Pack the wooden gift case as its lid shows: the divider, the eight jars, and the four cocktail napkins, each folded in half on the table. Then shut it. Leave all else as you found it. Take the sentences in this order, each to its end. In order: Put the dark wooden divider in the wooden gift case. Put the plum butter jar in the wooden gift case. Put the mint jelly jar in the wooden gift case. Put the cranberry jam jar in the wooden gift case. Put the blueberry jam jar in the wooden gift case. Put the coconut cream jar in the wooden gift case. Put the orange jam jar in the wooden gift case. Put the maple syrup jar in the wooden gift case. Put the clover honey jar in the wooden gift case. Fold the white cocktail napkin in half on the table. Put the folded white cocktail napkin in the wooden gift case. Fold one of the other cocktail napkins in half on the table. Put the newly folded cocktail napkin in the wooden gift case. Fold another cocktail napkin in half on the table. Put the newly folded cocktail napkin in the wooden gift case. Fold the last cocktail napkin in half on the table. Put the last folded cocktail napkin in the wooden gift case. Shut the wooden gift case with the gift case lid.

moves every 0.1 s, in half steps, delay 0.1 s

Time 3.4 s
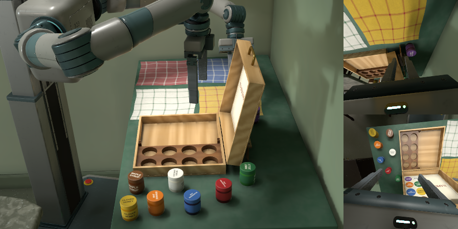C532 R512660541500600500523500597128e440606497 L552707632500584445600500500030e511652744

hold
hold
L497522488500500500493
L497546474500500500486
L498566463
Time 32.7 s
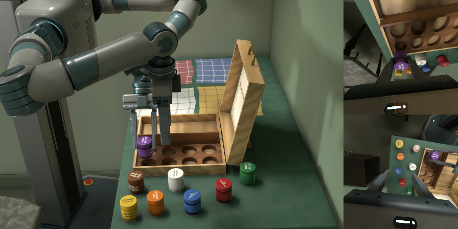C532 R489672504500600500501500600080e409620481 L468718550499584445600500499048e510629655

L499536502
L499524502
hold
hold
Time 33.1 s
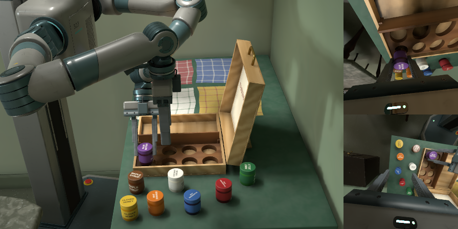C532 R489672504500600500501500600080e409620481 L468724550499584445600500499048e510635654

hold
L501498504
L505500503
L507502502
L507504502
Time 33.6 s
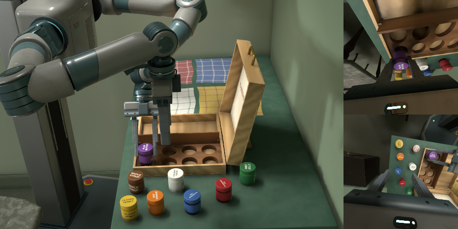C532 R489672504500600500501500600080e409620481 L469724551499584445600500499048e511635654

L503508503
L501512504
L499516504
L499516502
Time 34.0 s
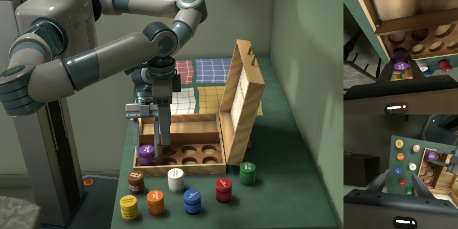C532 R489672504500600500501500600080e409620481 L469726551499584445600500499048e511637655

L499516502
L499514502
L499510502
hold
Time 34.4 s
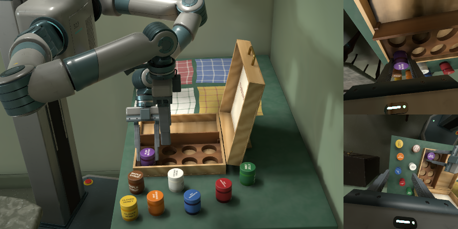C532 R489672504500600500501500600080e409620481 L469729551499584445600500499048e511640655

hold
hold
L499498502500500500510
L499498502500500500506
hold
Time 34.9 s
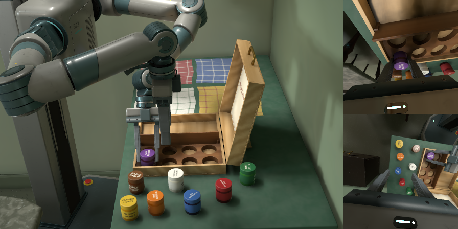C532 R489672504500600500501500600080e409620481 L469730551499584445600500499050e511640655

hold
L497494503
L498478509
Re504502501 L498458515e504462507
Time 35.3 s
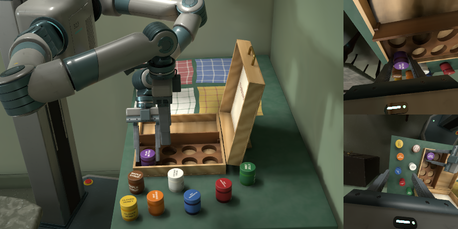C532 R489672504500600500501500600080e409620481 L469729551499584445600500499054e511640655

L499444519
L497442519
L497460513
L498478507
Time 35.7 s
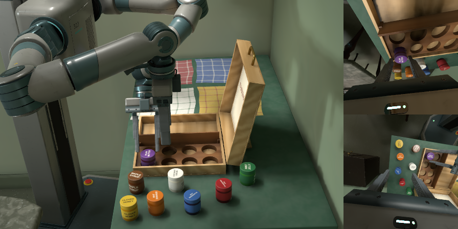C532 R489672505500600500501500600080e409621481 L469721553500584445600500499054e512633657

hold
hold
hold
R514506504503512503500 L503472524504490499500
R529514506504526507497 L507446548508480500500
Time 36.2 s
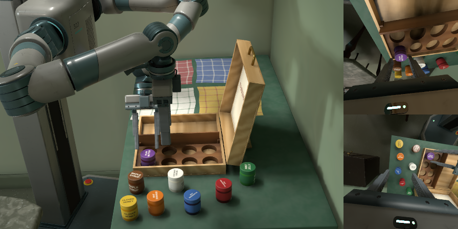C532 R489672504500600500501500600080e409621481 L469719554499584445600500499054e512631657

R542520509505536511500 L510424564511474501500e504428530
R546522510505538511500 L511422568511472503500e500418531
R546522510505538511500 L509422568511472503500e496418530
R544522509505538511496 L509422568513472501500e494422531
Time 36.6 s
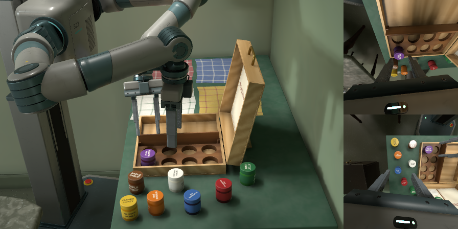C532 R495675505494600504519497598077e417620483 L471708563506586450599500513054e512621662

R544520509505540511500 L514432571513470503500e495432535
R546522508505540511500 L523444575514466506500
R546522510505538511500 L527454575513464509500
R548522509505538511497 L530456577513464511500
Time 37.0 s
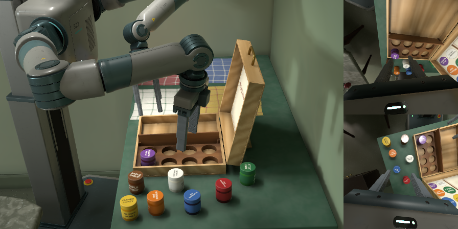C532 R503680506488599510542496591073e427620486 L474696574513590458595501531054e512608668

R546522510505538509500e558504528 L530456577513464511500
R546520508505538509500 L527456575513464511500
R544520510505538509500 L527456575515464508500
R546520510507538510496 L527456575513464509497e494460552
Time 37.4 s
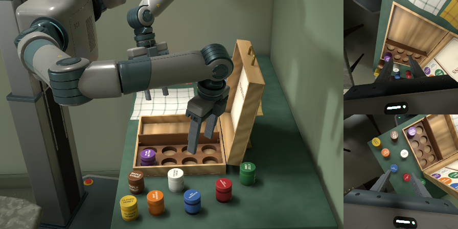C532 R512684507484597516562497578070e437621491 L479689588515594468586504551054e512601678

R546522510505540511500 L527456575513464511500e492460554
R549524511505540511500 L528456577513464511500
R554536522507540509500 L526456578513464511500
R564548534510540506500 L525456576515464508500
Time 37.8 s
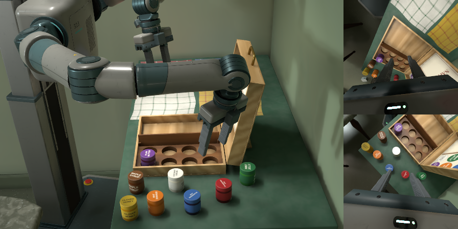C532 R520688509482595524579500561066e447624497 L484681601515597479572504569051e511593688

R568558541511542503500 L525456576515464508500
R571562545511542503500 L525456576513464509500
R571562545511542503500 L526460584510464512497
R573562544511542503500 L524464593508462514496
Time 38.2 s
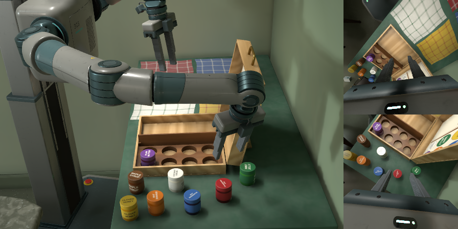C532 R532698515486593534592500539066e457631504 L489674614513599490555501583051e509588698

R573562546511542503500 L524470599508462514500e490494592
R570558543511540501500 L524472599506462515500
R546540531506528500500 L523472597506462515500
R521518515502516499500 L521472592506464513500
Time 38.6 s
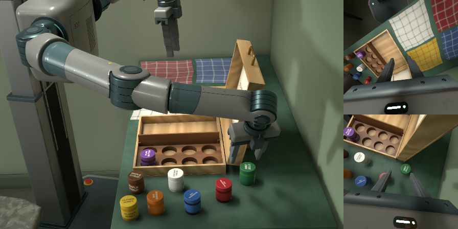C532 R545709522493590544599500515066e467640513 L494668630506600496534501594047e507587714

R504502505 L514480565505476509500
hold
L499496511
hold
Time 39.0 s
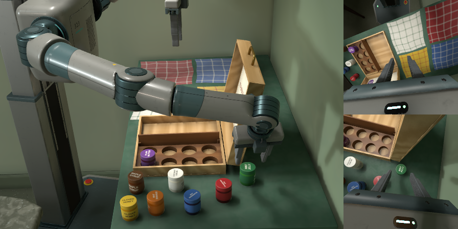C532 R548712524496589545600500508066e468642515 L497665642500600499519501598047e505587727

hold
R497514511
R495532520
R493546527
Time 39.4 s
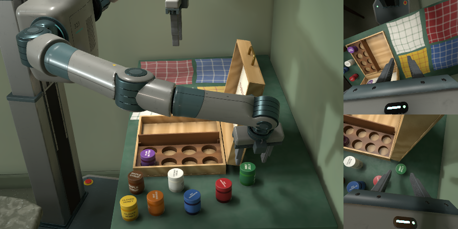C532 R549712524496589545600500508066e468642515 L497665642500600499519501598047e505587727

R495548526
R495548526
R495548528502500499497
R495546528500500500497
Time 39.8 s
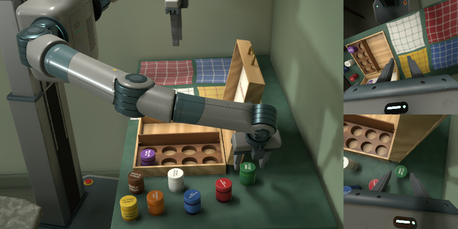C532 R548721528496589545600500508066e468647515 L497665642500600499519501598047e505587727

R495546526
R495530518
R496514509
hold
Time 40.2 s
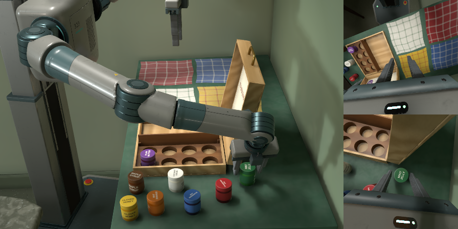C532 R548729532496589545600500508063e468651515 L497665642500600499519501598047e505587727

R497498503500500500493
hold
R497498503500500500493
hold
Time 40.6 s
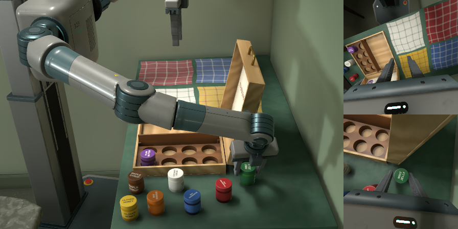C532 R548730533496589545600500508056e468651515 L497665642500600499519501598047e505587727

R496498501499500498493
hold
hold
hold
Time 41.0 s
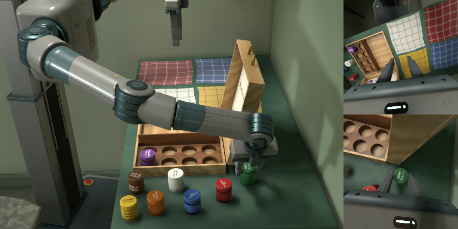C532 R548730533497589545600500508048e467651515 L497665642500600499519501598047e505587727

R499472488500500500493
R499446475500500500504
R501422466
R499418465
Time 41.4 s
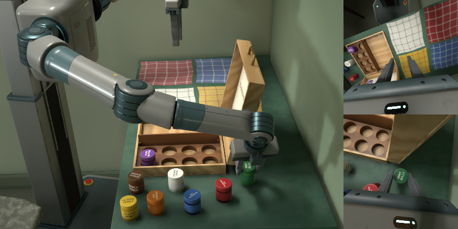C532 R548727531497589545600500508048e467650514 L497665642500600499519501598047e505587727

R500418463
R497424466
R476444480e489466482
R449468497
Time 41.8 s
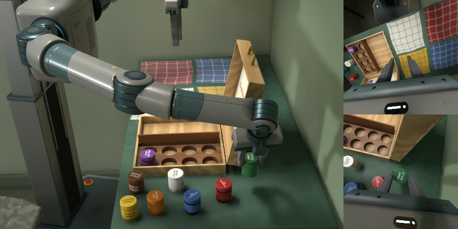C532 R548713524497589545600499508048e468643515 L497665642500600499519501598047e505587727

R427484508
R413488514
R401488517
R395488519502500501500
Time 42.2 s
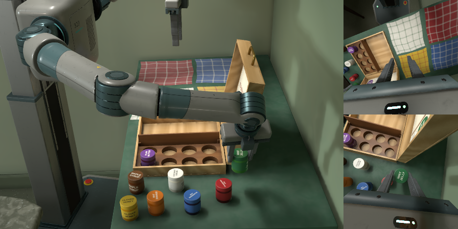C532 R538709524497590544600499508048e456638502 L497665642500600499519501598047e505587727

R395488525
R405490547e425488454 Le501506498
R414494572
R421496589
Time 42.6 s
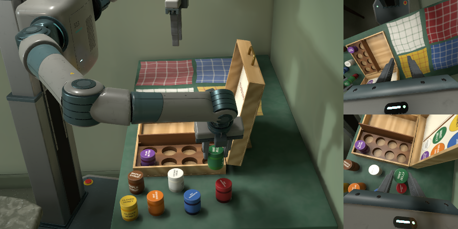C532 R521708528497589545600499508048e438636490 L497665642500600499519501598047e505587727

R422496592
R423496594
R423496594
R423496594e481494493
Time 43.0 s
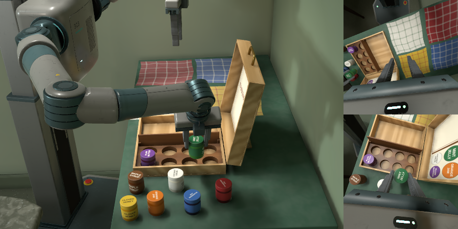C532 R507708543497589545600500508048e429635486 L497665642500600499519501598047e505587727

R424496594
R424496594
R427500589
R445510569
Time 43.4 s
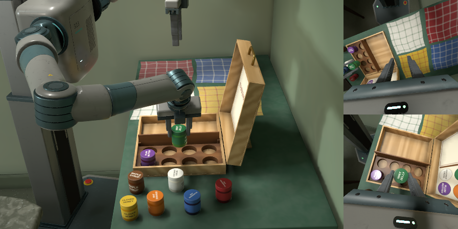C532 R494708559497589545600500508048e425634484 L497665642500600499519501598047e505587727

R465522545
R479530529
R486534523
R490536515e512512505
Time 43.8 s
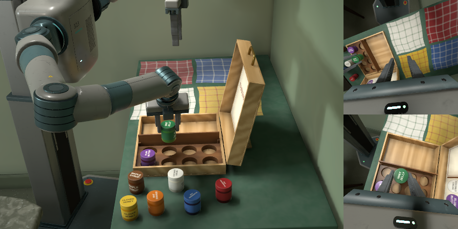C532 R487711568496589545600500508048e425635484 L497665642500600499519501598047e505587727

R494538508
R499540502
R501536502
R499524502
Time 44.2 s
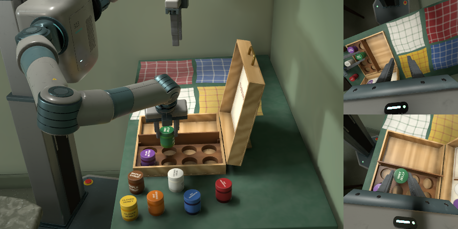C532 R486718570496589546600500508048e426638484 L497665642500600499519501598047e505587727

hold
hold
R498498501
hold
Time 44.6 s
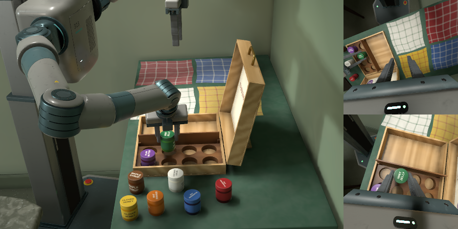C532 R486722570496589545600500508048e427639485 L497665642500600499519501598047e505587727

hold
R501500502
R502504501
R502506501
R502508501
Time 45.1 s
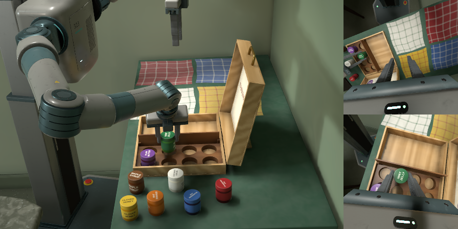C532 R486722570496589545600500508048e427640485 L497665642500600499519501598047e505587727

R501510502
R501514502
R499514502
R499514502
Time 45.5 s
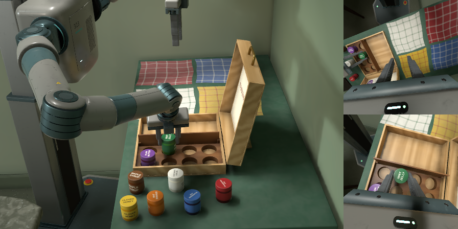C532 R486725570496589546600500508048e428641485 L497665642500600499519501598047e505587727

R499514502
R498514501
R498510501
hold
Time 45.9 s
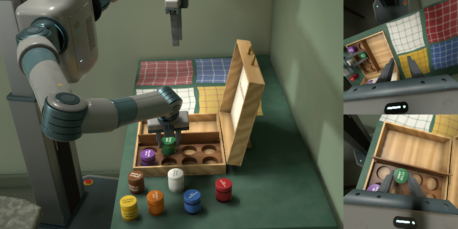C532 R486728570496589546600500508048e428642485 L497665642500600499519501598047e505587727

R499498502
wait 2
R499498502500500500510
R499498502500500500507
hold
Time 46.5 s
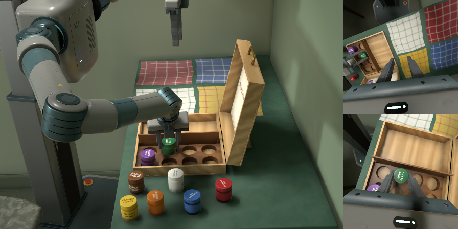C532 R486728570496589545600500508053e428643485 L497665642500600499519501598047e505587727

hold
R498494501
R500478492
R500462484
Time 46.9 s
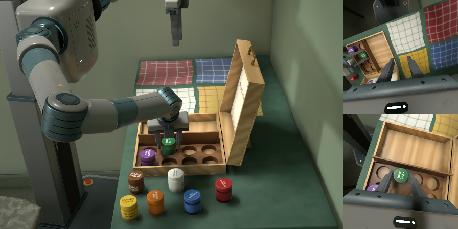C532 R486728570496589546600500508055e428643485 L497665642500600499519501598047e505587727

R500452477e486476494
R498452478
R500466485
hold
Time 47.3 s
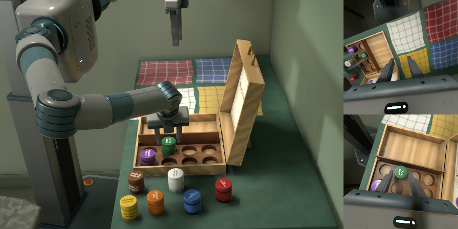C532 R487720566496589546600500508055e425639484 L497665642500600499519501598047e505587727

hold
hold
hold
R514484482493492498503
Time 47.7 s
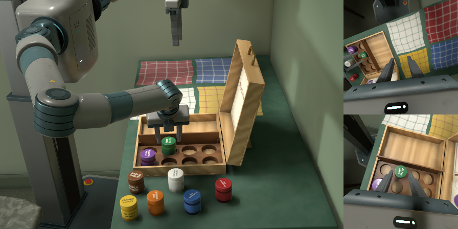C532 R487719565496589546600500508055e424638484 L497665642500600499519501598047e505587727

R529468461486486496505
R541456445481480493500
R545458440481478493500
R555470429477476492500
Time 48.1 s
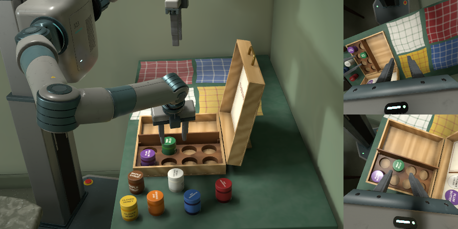C532 R492714558495592539599498517060e426636484 L497665642500600499519501598047e505587727

R564484416475472492503e541474520
R570492408473470491500
R573496405472470489500
R575496404470470490500
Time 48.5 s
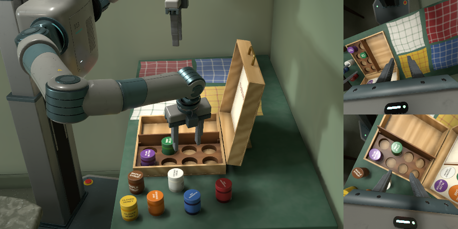C532 R503712544495597524594497533063e432631487 L497665642500600500519500598047e505588727

R574496402470468490503
R577496404470468490500
R574498407472470489500e542486526
R561508423479480491500e535494521
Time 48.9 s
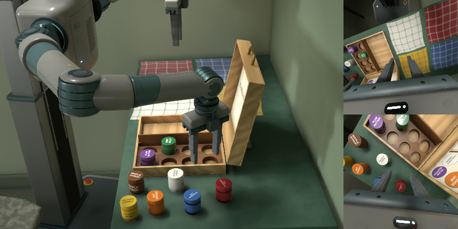C532 R517711526497600507586499551066e439630491 L497665642500600500519500598047e505588727

R548520441e532508518
R537530452
R530532460
R522522473
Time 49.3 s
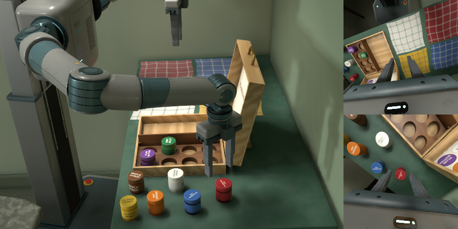C532 R525715516499600501582500557066e444630494 L497665642500600499519501598047e505587727

hold
hold
hold
hold
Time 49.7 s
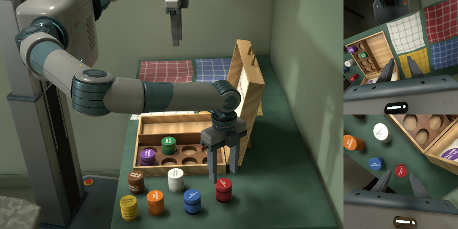C532 R528717513500600500582500557066e446632495 L497665642500600499519501598047e505587727

R499514502
R499532502
R499546502
R499546502
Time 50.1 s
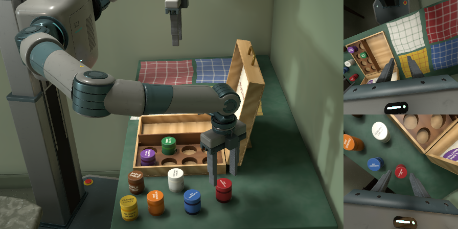C532 R528721513500600500582500557066e446633495 L497665642500600499519501598047e505587727

R499546502
R497542503
R499528502
hold
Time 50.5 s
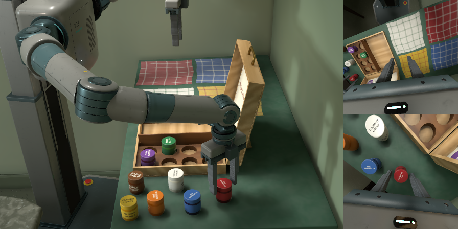C532 R528729513500600500582500557066e447637496 L497665642500600499519501598047e505587727

R498502501
R498498501500500500493
hold
R499496502500500500493
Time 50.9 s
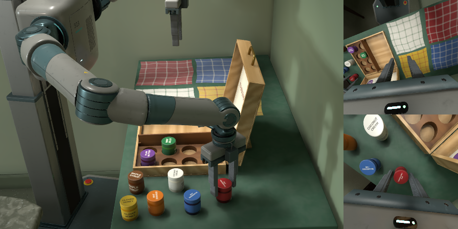C532 R528730513500600500582500557059e447639496 L497665642500600499519501598047e505587727

hold
R499496502500500500493
hold
R498498501500500500493
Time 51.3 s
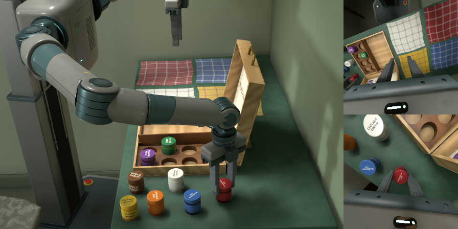C532 R528730513500600500582500557048e447639496 L497665642500600499519501598047e505587727

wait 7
R498464501
R495432504
R481414520
R459424540e478456488 L497498503
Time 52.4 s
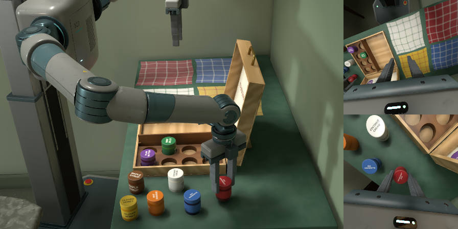C532 R528726513500600500582500557048e446636495 L497665642500600500519500598047e505587727

R448446560
R448462573
R447474579
R452480582
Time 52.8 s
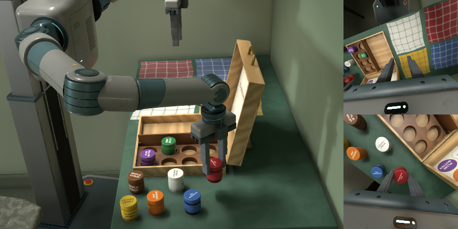C532 R520715521501600500582500557048e442630492 L497665642500600499519501598047e505587727

R467484584
R487490587
R501494587
R510496587
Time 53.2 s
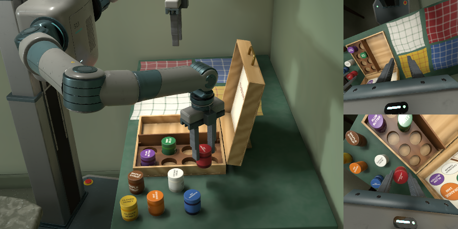C532 R514713535500600500582500557048e442628493 L497665642500600500519500598047e505588727

R523500581e554496539
R534506569
R529520544
R515534523
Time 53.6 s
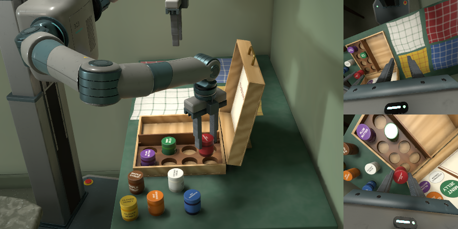C532 R518713549500600500582500557048e451627499 L497665642500600500519500598047e505587727

R504542505499500498500
R498540501
R498528501
hold
